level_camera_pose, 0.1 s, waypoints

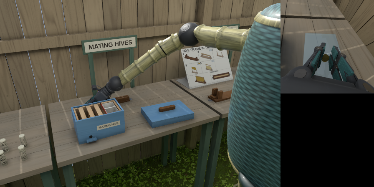R -321 658 1170, -76 65 5, 7 0 100, 21. Base. Camera 1553, -1 44 90, 100 2 0
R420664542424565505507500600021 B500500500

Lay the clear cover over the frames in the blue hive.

R421649541424565505507500600013
